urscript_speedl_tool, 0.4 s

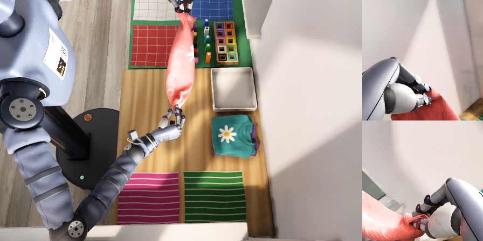R -12 945 424, 23 14 96, 96 -17 -20, 0, tips 14 38 126, 23 50 126, 5 51 126, -10 43 56, -22 42 51. L 9 694 633, 31 72 -62, -77 57 28, 0, tips 14 -43 125, 23 -51 126, 3 -51 127, -13 -47 122, -28 -49 109. Base. Camera 1985, 1 93 37, 100 -1 0

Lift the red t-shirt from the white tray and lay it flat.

speedl(in_tool([0.000, 0.000, 0.000, 0.00, 0.00, 0.00]), a=5) # right
rq_move(75) # right
set_thumb([-0.007, -0.178, 0.044]) # right
set_index([0.008, 0.162, 0.021]) # right
set_middle([0.000, 0.143, 0.028]) # right
set_ring([-0.006, 0.080, 0.152]) # right
set_little([0.001, 0.024, 0.113]) # right
speedl(in_tool([0.000, 0.000, 0.000, 0.00, 0.00, 0.00]), a=5) # left
rq_move(255) # left
set_thumb([0.000, 0.000, 0.000]) # left
set_index([0.000, 0.000, 0.000]) # left
set_middle([0.000, 0.000, 0.000]) # left
set_ring([0.000, 0.000, 0.000]) # left
set_little([0.000, 0.000, 0.000]) # left
set_base([0.000, 0.000, 0.000])
